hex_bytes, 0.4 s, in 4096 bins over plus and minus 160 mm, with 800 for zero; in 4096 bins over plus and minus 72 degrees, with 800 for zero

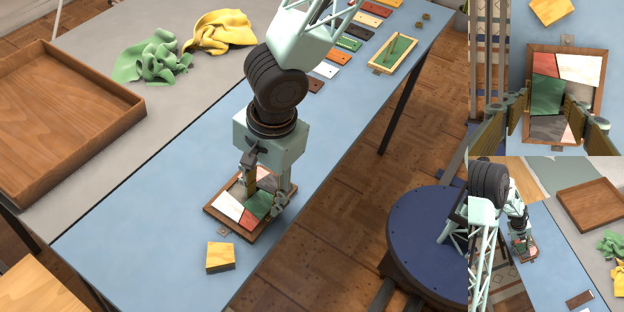R 67 756 510, 0 100 0, -75 0 66, 65. Camera 799, 0 77 64, 100 0 0

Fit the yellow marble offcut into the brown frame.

82E7FB70F7FE8007E2A23
